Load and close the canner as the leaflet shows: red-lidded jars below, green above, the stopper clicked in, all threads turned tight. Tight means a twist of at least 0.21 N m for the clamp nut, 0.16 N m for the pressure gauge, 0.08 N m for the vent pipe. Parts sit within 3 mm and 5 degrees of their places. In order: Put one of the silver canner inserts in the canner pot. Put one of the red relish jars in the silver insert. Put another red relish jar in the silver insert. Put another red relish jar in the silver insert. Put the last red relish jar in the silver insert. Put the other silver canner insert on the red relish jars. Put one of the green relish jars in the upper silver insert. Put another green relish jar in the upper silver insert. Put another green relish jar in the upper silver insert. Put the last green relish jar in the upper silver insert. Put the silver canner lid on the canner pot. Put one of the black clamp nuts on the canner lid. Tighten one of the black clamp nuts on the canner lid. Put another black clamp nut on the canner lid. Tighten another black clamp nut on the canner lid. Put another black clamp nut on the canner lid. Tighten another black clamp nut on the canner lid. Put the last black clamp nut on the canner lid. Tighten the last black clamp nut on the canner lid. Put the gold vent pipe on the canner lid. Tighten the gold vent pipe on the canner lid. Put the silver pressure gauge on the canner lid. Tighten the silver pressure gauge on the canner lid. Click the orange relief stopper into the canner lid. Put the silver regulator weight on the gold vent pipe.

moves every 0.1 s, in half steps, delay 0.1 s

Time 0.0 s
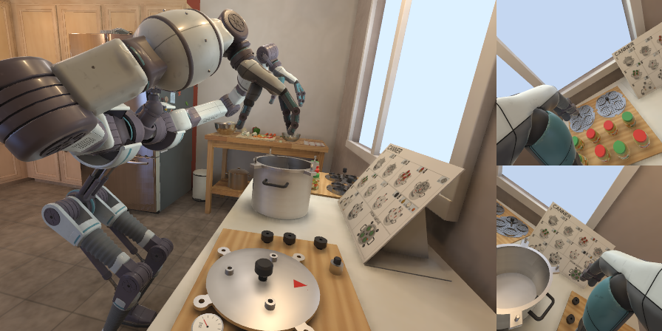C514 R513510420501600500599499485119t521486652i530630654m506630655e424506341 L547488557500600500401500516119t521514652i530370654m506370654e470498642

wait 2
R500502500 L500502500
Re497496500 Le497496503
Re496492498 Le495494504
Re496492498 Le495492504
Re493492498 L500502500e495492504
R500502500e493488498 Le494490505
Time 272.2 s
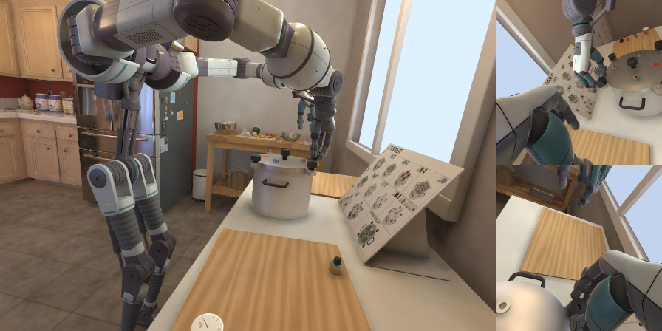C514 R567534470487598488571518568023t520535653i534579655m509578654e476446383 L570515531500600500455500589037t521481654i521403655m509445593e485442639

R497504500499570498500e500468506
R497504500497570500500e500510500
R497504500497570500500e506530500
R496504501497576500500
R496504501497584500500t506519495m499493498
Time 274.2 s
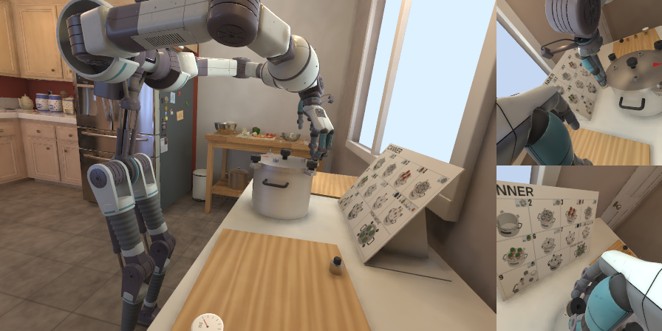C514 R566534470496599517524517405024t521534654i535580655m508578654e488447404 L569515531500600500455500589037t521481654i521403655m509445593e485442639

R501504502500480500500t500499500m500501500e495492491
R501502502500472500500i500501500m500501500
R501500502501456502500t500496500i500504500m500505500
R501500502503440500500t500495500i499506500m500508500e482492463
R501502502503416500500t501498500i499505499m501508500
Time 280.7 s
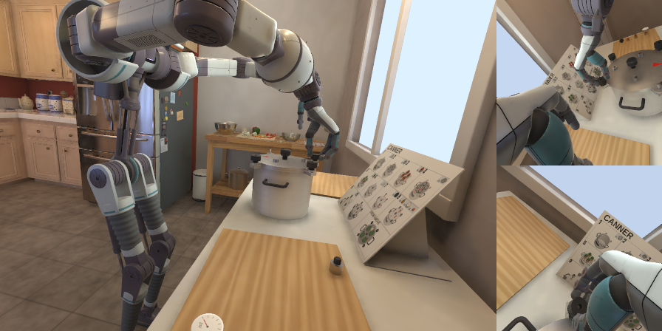C514 R567535470483598506595518474019t513538652i535578654m508578653e479457385 L569515531500600500455500589037t521481654i521403655m509445593e485442639

R501502502494594500500t518532488
R500502500494570502500t521532488i495485494
R500502500497542503500e520498536
R499502498497518503500t522532488m499483493
hold
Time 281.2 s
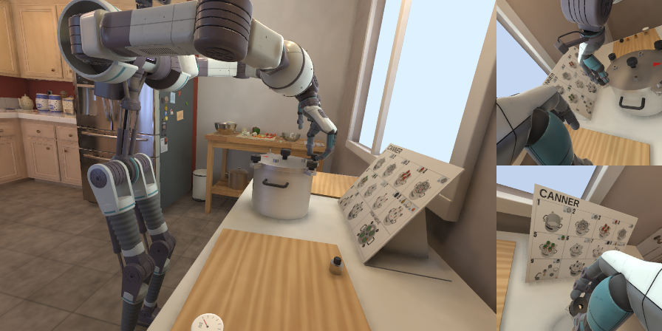C514 R567535471490598514562517423019t514539652i535577654m508581654e484458394 L570515531500600500455500589037t521481654i521403655m509445593e485442639

hold
R499502496498504501500t516531489i496486495m500483494
R499500496t509515496i498494498m500492497
Rt499500500i500501500m500499500
R499498496m500501500
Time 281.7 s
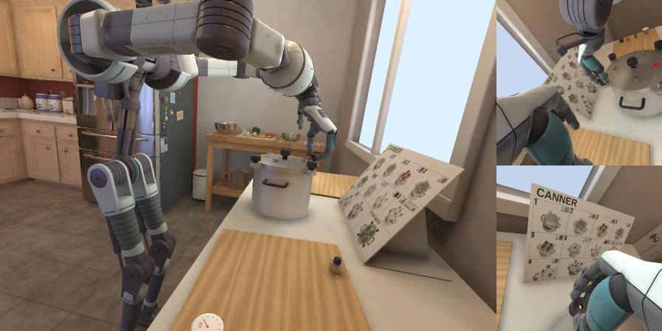C514 R567535471490599513561517423020t515538652i536577654m508581654e484458395 L570515531500600500455500589037t521481654i521403655m509445593e485442639

Rt501500500
Rt501501500i499500500m500501500
R497494500t501500499i500501500m500502500
R498482501t501496499i500505500m500505500
R500466497t504490500i499509500m500508501
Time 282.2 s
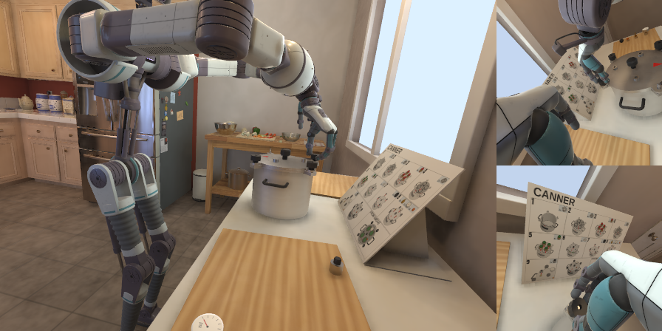C514 R567534470490599513560517422026t515535652i536581654m508583654e484457395 L570515531500600500455500589037t521481654i521403655m509445593e485442639

R496454483500496500500t505492501i498509500
R490452464502490499500t505496501i498504500m501503500
R486470433500484497500m501500500e458480434
R483490408502478496500m501499500e442488415
R479502395502474496500m500499500e430498404
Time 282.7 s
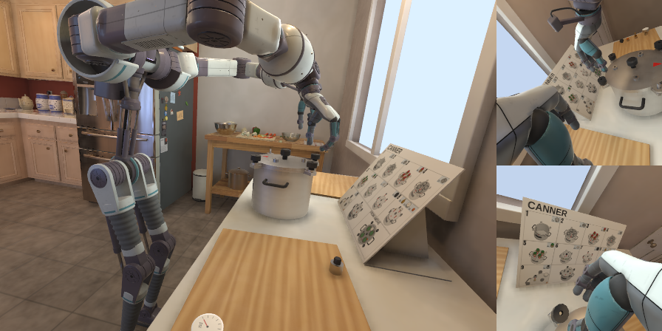C514 R565524460490599512567515428041t520527653i534589654m509589655e475452381 L570515531500600500455500589037t521481654i521403655m509445593e485442639

R480506392502474496500e424504407
R478506393502474496500t501500500e421506412
R479504395500474494500e416506419
R478506396500474494500e414508426
R478508396500474494500e414508431
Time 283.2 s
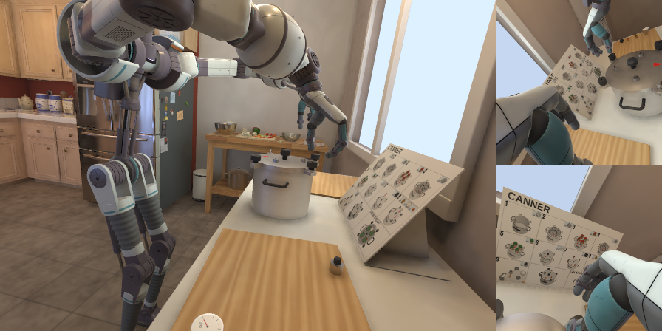C514 R559525430492599510584512447041t521527653i533589654m509589655e453453358 L570515531500600500455500589037t521481654i521403655m509445593e485442639

R479516395502474496500e415512439
R481522396500474497500e418516446
R482526398502474496500e420516452
R482536400502476496500e424520459
R480538402499476496500e429520465
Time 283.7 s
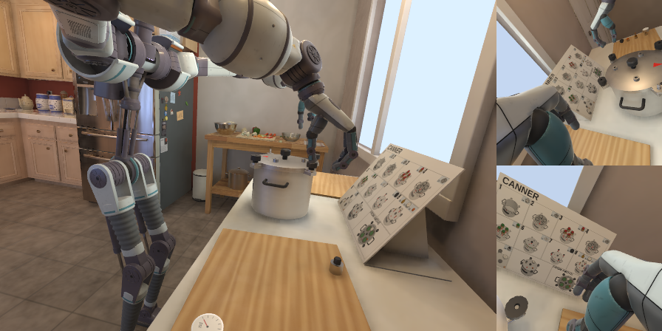C514 R554530402494599508595509469041t521527653i533589654m509589655e432458344 L569515531500600500455500589037t521481654i521403655m509445593e485442639

R482534400499476496500e433514470
R479542400500476497500e440516475
R480540402502476496500e445516478
R483534402500476494500e449512483
R480540402499476496500e457516486
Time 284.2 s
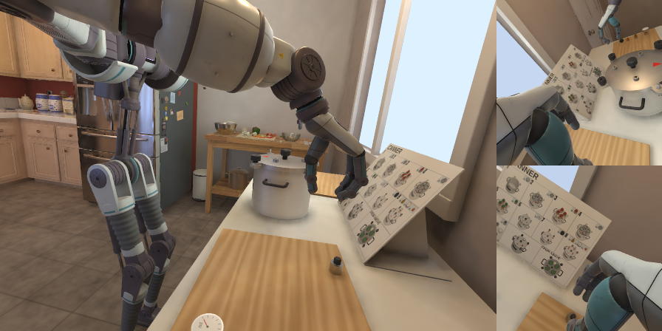C514 R549540375496600505600505492041t521527653i533589654m509589655e416461338 L570515531500600500455500589037t521481654i521403655m509445593e485442639

R482536400499476496500e465516490
R480538402500476497500e474518493
R482536400499474496500e481520495
R482538400497474497500e487524497
R482540400497476497500e497528500
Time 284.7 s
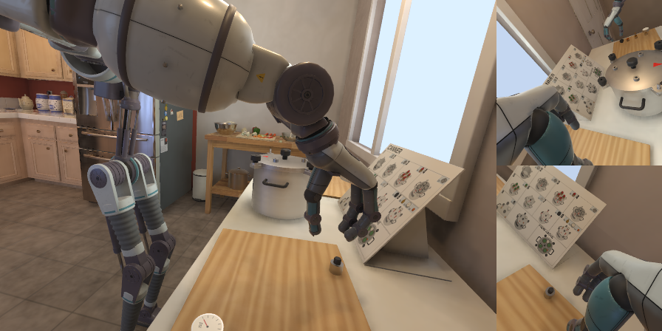C514 R543551347498600503599502516041t521527653i533589654m509589655e409467336 L569515531500600500455500589037t521481654i521403655m509445593e485442639

R482536400497476497500e503530503
R482534400497474497500e514530507
R482538403497474497500
R485536413497478497500
R488532424499482498500
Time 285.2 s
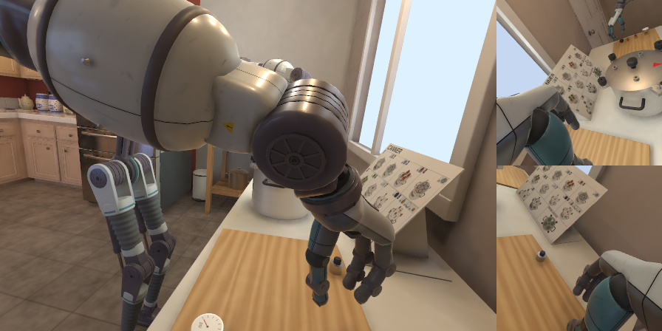C514 R538561320500600501592500538041t521527653i533589654m509589655e413476339 L569515531500600500455500589037t521481654i521403655m509445593e485442639

R492536447497486500500
R494540468497492500500
R498534486497496500500
R499524496
R501514502
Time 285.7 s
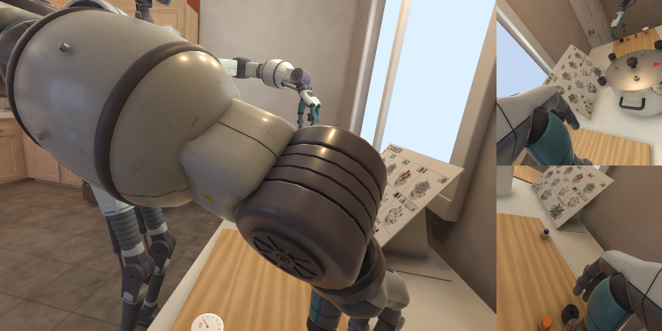C514 R536570310501600500588499547041t521527653i533589654m509589655e419483342 L570515531500600500455500589037t521481654i521403655m509445593e485442639

R500504500
hold
hold
R498510501
R500520503e506502500
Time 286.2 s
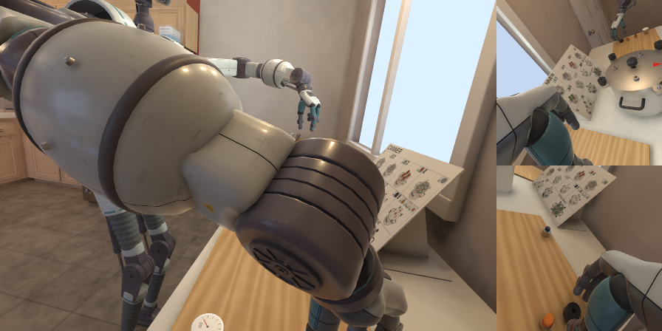C514 R536572310500600500588500547041t521527653i533589654m509589655e420483342 L569515531500600500455500589037t521481654i521403655m509445593e485442639

R500524503
R500520500
R500516500
R500514500
hold
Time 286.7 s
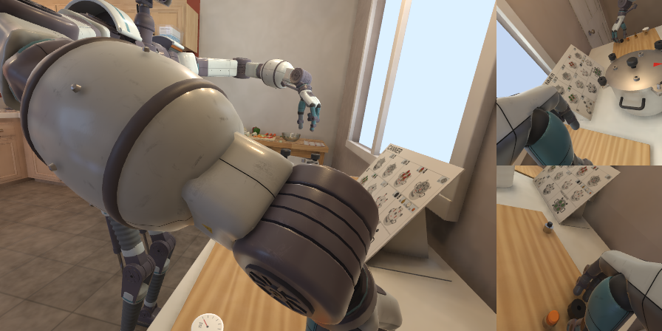C514 R536577310500600500588500547041t521527653i533589654m509589655e421485343 L570515531500600500455500589037t521481654i521403655m509445593e485442639

R500502500
hold
hold
Rt500503500i500498500m500496500
Rt500505500i500496500m500495500
Rm500495500
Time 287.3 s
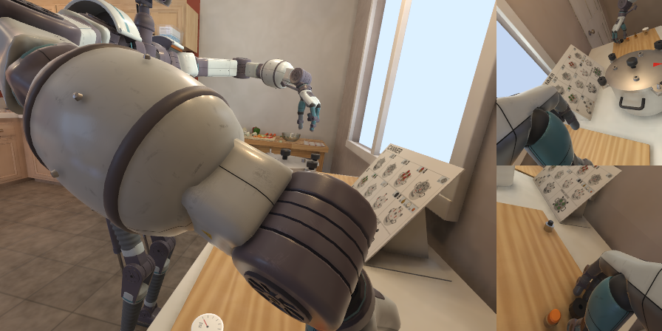C514 R536578310500600500588500547036t522530653i533587654m509585655e421485343 L569515531500600500455500589037t521481654i521403655m509445593e485442639

Rt500504500i500496500m500495500
Rt500504500i500496500m500495500
Rm500495500
Rt500499500i500496500m501500500
hold
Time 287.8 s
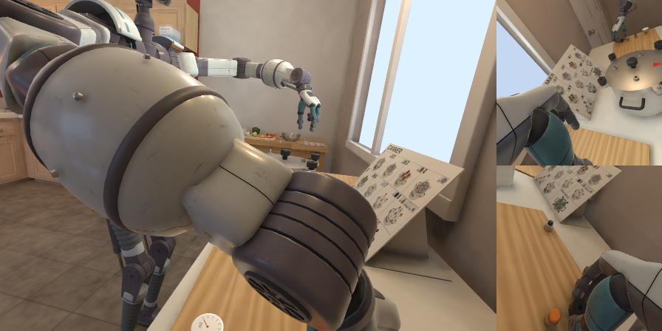C514 R536578310500600500588500547027t522533653i533581654m509581655e421485343 L569515531500600500455500589037t521481654i521403655m509445593e485442639

Ri500496501
Ri500496501m499500500
Ri500495500
Rt500502500i500498500m499499500
Rt500507499i500497499m500496499
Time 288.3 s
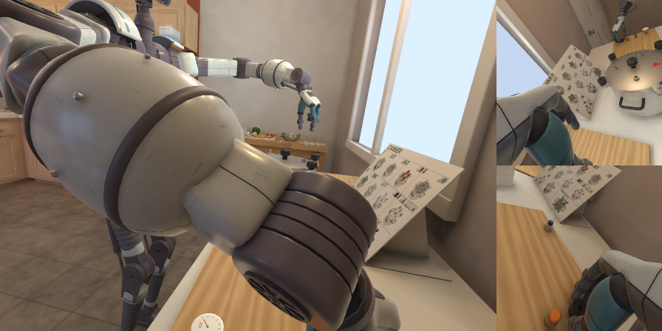C514 R536578310500600500588500547026t521532653i534576655m509581655e421485343 L569515531500600500455500589037t521481654i521403655m509445593e485442639

Rt501510498i499497498m500495498
R500492500t501508498i499496498
R500476500t501509498i499495498
R500458506t501511497i499494498m500496498
R499444517500498500500m500495498
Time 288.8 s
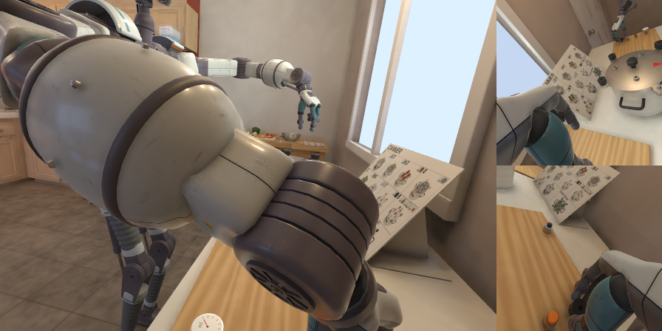C514 R536573311500600500588500547023t522534653i534576654m509580654e419483342 L570515531500600500455500589037t521481654i521403655m509445593e485442639

R495444541501494502500t501512497
R495452569501490502500e469464484
R495462590500486500500i499493498m500494498e467468486
R494464599500486500500t501514497i499492498m500493498e468474487
R493468600503486500500t501516496e477480491
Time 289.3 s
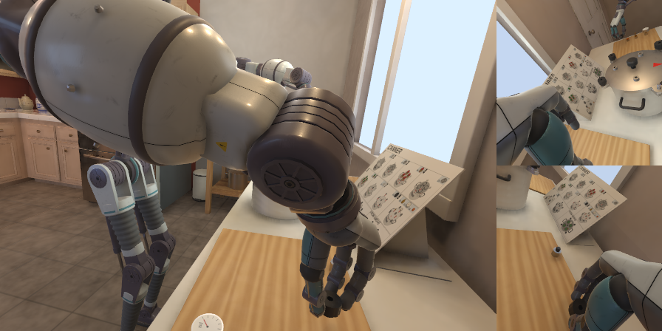C514 R535560330500600499584500555022t522535653i534576654m509579654e410474337 L569515531500600500455500589037t521481654i521403655m509445593e485442639

R494468599503486500500t501517496i499491498m499492498
R494466599503486500500m499492497
R494468599501484502500
R495468600501484502500
R495466600503486500500e504484499
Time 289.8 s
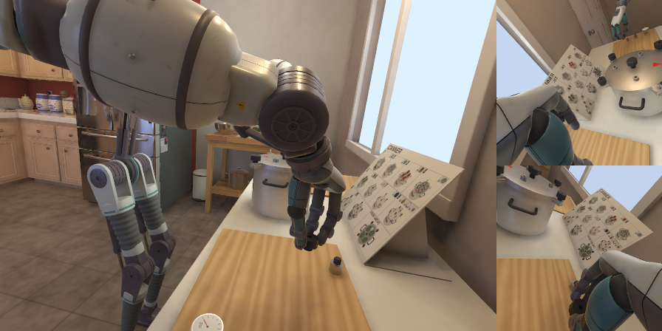C514 R534551357500600499575500566021t521535653i534575655m508579654e407471336 L569515531500600500455500589037t521481654i521403655m509445593e485442639

R495466600503486500500
R494466599501486502500
R494468599501486502500
R494468599501484502500t502514496i498494497m500493497e519490505
R495468600503484500500t502512497i498495498e525488505
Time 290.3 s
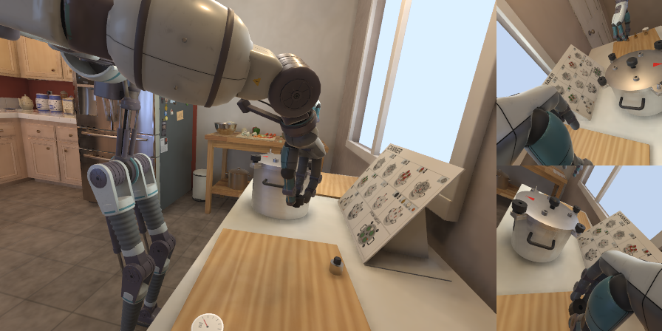C514 R532542384500600499566501575021t521535653i534575654m508579654e410467337 L569515531500600500455500589037t521481654i521403655m509445593e485442639

R495466600503486500500t501511498i499496499m500494498e526488507
R494466599501486502500
R496464598500486500500i499494498m500495498
R494470599500486500500t501511497
R494468599501486502500e543490514
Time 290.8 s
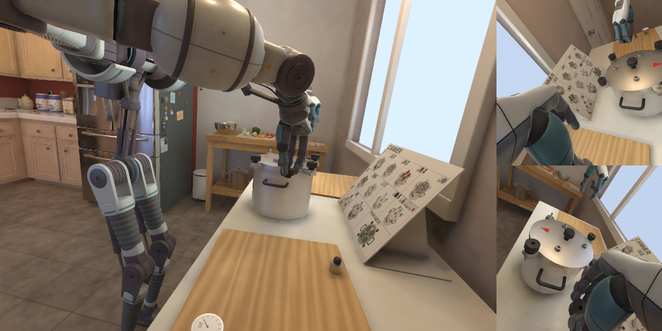C514 R531533412500600499555500584022t522535653i534576654m508579654e419465339 L569515531500600500455500589037t521481654i521403655m509445593e485442639

R496466598501486502500e545484517
R494466599501486502500e548488520
R495466600502486499500e551488523
R494470599502484499500e555490525
R494472599500484500500e558490529
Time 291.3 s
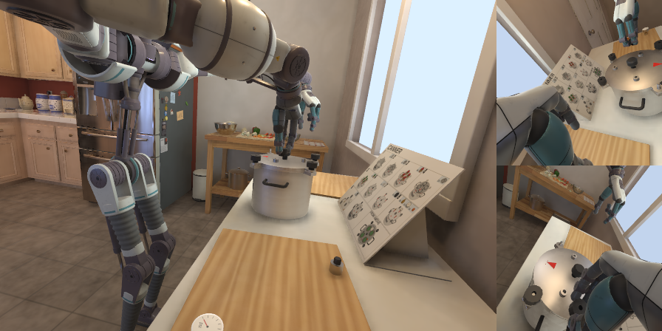C514 R530524439500600500543500590022t522535653i534576654m508579654e432461345 L569515531500600500455500589037t521481654i521403655m509445593e485442639

R495478600501486502500e562492534
R497486602501486502500e563494538
R494496604500486500500e564498543
R494500604502484499500e564500545
R494504602502484499500e565502550
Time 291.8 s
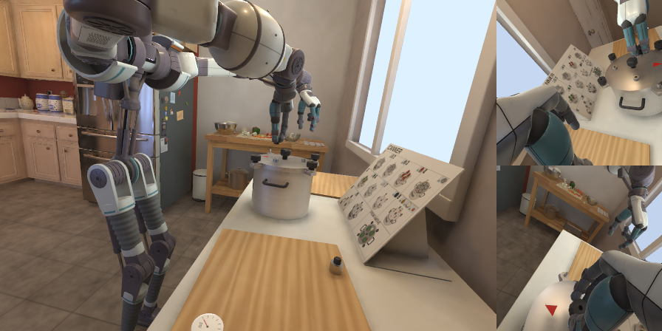C514 R528521468500600500530500595022t522535653i534576654m508579654e450460356 L570514531500600500455500589037t521481654i521403655m509445593e485442639

R494510596500486500500t501512497m500494498e562506549
R497508586500488500500m500495498e555504547
R496516566503490500500e542508538
R496526542503494500500e526514525
R497532521m500494498
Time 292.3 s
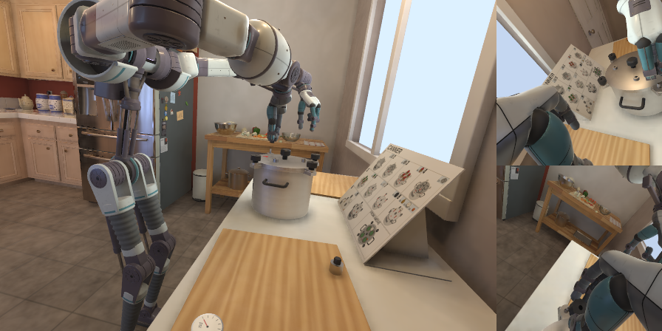C514 R527525488499600500520500598022t522535653i534576654m508579654e464462367 L570515531500600500455500589037t521481654i521403655m509445593e485442639

R499526508
R500518500
hold
hold
hold
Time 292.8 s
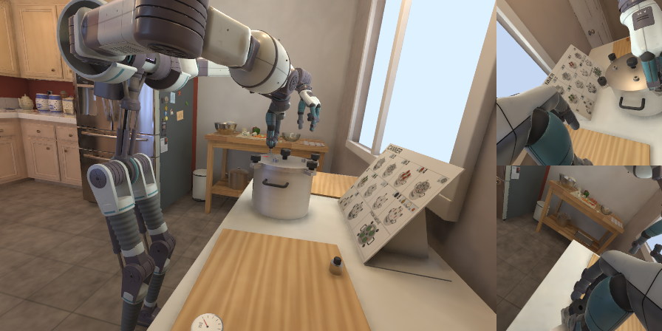C514 R527529489500600500520500598022t522535653i534576654m508579654e464464368 L570515531500600500455500589037t521481654i521403655m509445593e485442639

hold
R500504503500500497500
R500506506499500496500
R500508506
R500508503
R500512500
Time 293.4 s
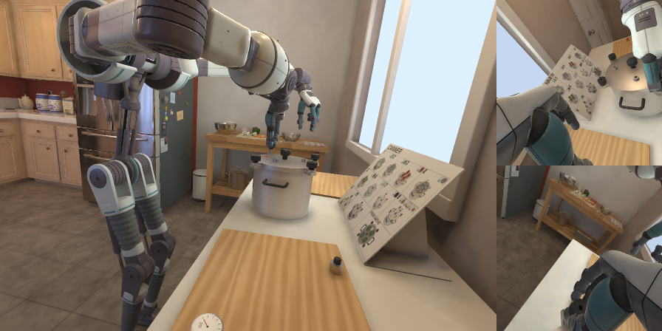C514 R527530490502600500520500598022t522535653i534576654m509579654e465464368 L569515531500600500455500589037t521481654i521403655m509445593e485442639

R500516500
R500516500
R500514500
R500508500
Rt500513497
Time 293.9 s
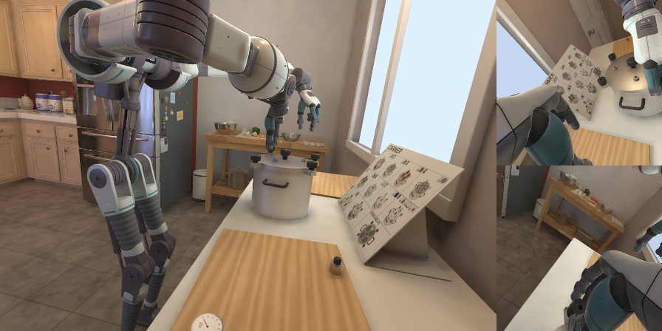C514 R527534490501600500520500598022t522535653i534576654m509579654e465466368 L569515531500600500455500589037t521481654i521403655m509445593e485442639

Rt500515496
Rt501516495i499493498m500493497
R502504499500502500500t501517495
R503504497500514500500
R505504496500530503500
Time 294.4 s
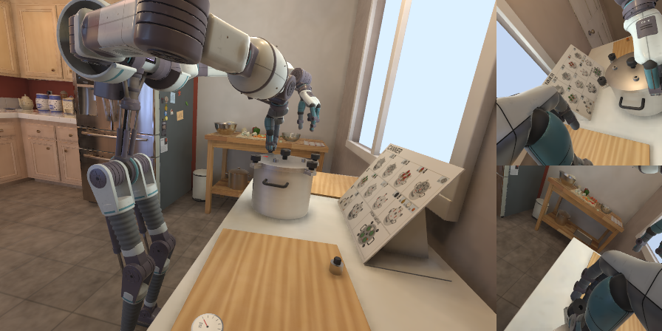C514 R527534490501600500524500597021t522535653i534576654m509579654e464466368 L569515531500600500455500589037t521481654i521403655m509445593e485442639

R505504496500546503500
R503506497498558501500e489492491
R503506497497564500500
R503506497499566498500
R503506497499566498500
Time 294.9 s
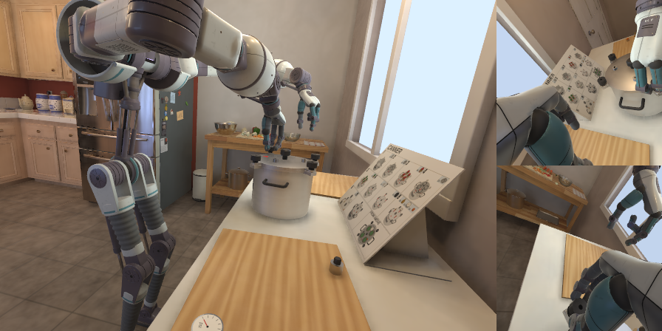C514 R527534490499600500569500572021t522535652i534576654m509579654e462464366 L569515531500600500455500589037t521481654i521403655m509445593e485442639

R502506496499570498500
R503506497497576497500
R503506497496584498500e539522543
R502506496497594500500
R503506497496600498500e562524581
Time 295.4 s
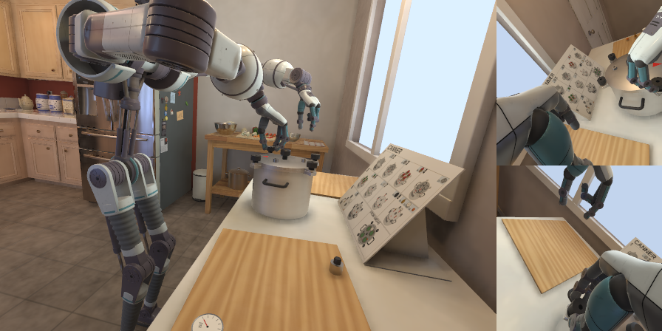C514 R527534490500600502600500506021t522536652i534576654m509579654e470471375 L569515531500600500455500589037t521481654i521403655m509445593e485442639

R503504497494604500500
R503504497494606500500e564534601
R503504497494600500500e555526597
R502504496494592502500e552480590
R502502496494580502500e546432576
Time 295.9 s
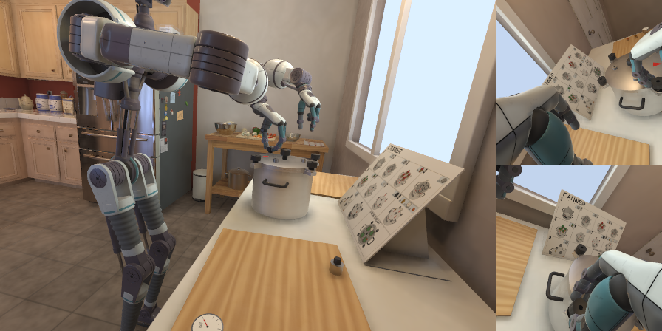C514 R527534490500600502564502423021t521535653i534575654m509579653e485476398 L569515531500600500455500589037t521481654i521403655m509445593e485442639

R502502496494564500500e535422560
R502502496494540500500e521448540
R502502496497518500500
R502502496498506501500
hold
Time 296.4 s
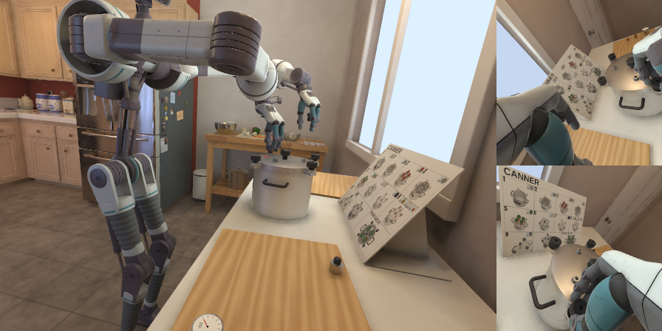C514 R527534490501600500536500407021t521535652i534575654m509579654e490465407 L569515531500600500455500589037t521481654i521403655m509445593e485442639

hold
R500500497500496500500t501509498i499497499m500496499e500480497
R500498497500492500500t501500500i500501500m500499500e500466497
R502498496500488500500t500499500m500501500e499466496
R500500497500486500500i500501500e499464496
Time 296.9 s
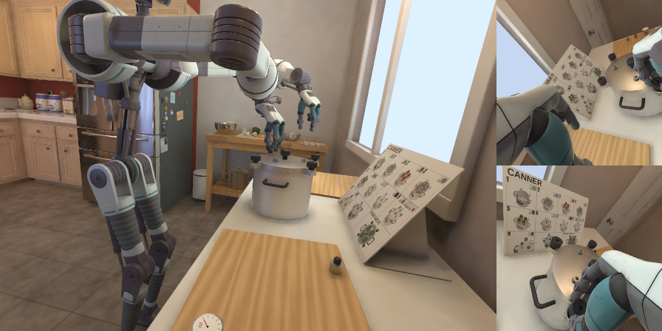C514 R527534490500600500541500409025t521532653i534576654m509580654e490460406 L569515531500600500455500589037t521481654i521403655m509445593e485442639

R500500497500480500500t499500500i500501500m500502500e498456494
R500500497500474500500i500502500
R499500496503458503500t499497500i500504500m500504500e484472469
R499500496504440505500t499498499
R499500496506416508500t499498499e458472425
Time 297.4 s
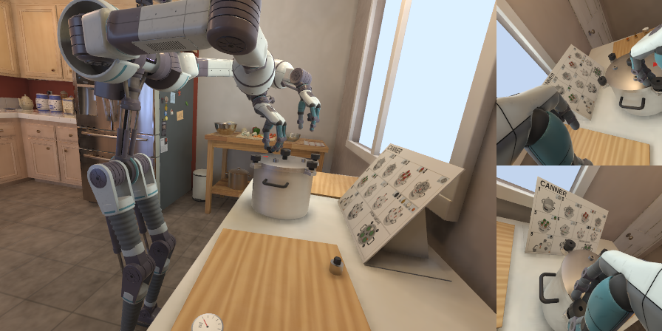C514 R528534490499600500570501428032t521529653i534580654m509584654e487451400 L570515531500600500455500589037t521481654i521403655m509445593e485442639

R500500497508396509500e444474406
R502498499508392509500t500501500i500503500e440480404
R500500500508396509500i500505500m500501500e444490414
R501498502506406508500t501502501
R501498502504414507500e462490451
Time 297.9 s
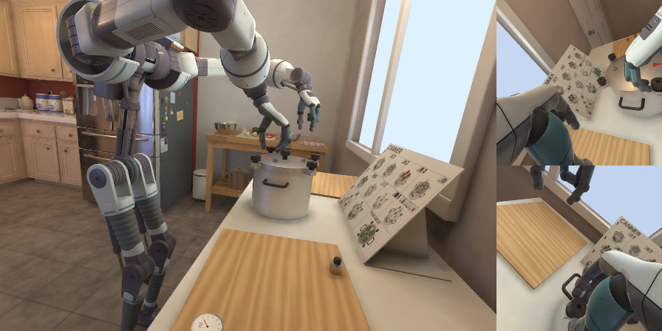C514 R527534490490599497598510514034t521530653i534584654m509585654e474446380 L569515531500600500455500589037t521481654i521403655m509445593e485442639

R501498502504420507500
R503498503502426506500e483484483
R500500503501432504500e494458502
R500498503500436506500e501442517
R501496502500436506500
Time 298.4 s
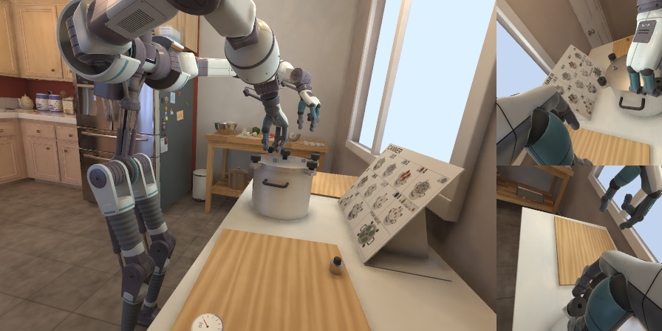C514 R527534490490599488567516573034t521531653i534585654m509585654e471437378 L569515531500600500455500589037t521481654i521403655m509445593e485442639

R500498503501436504500e507512505
R498502501501434504500
R500500500501434502500
R500500500501430502500e515548508
R498500501501422502500
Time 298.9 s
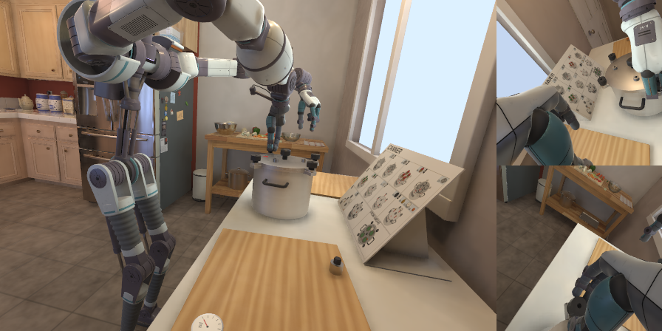C514 R528534489499598483511517598034t521531653i534585654m509585654e473445379 L570515531500600500455500589037t521481654i521403655m509445593e485442639

R497498503501418502500e525546526
R496500501500410503500
R498498501498400501500e537530553
R497500500500392503500e540520563
R499498498500388503500
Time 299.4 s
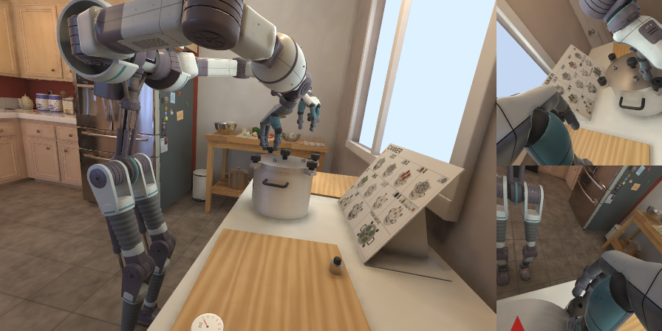C514 R527534490513598488431517571034t521531653i534585654m509585654e481455389 L570515531500600500455500589037t521481654i521403655m509445593e485442639

R499500498498386501500e539506569
R499502498498386501500e535494567
R500498497497386500500e529486562
R500500497497386500500e522482554
R499500498497406500500
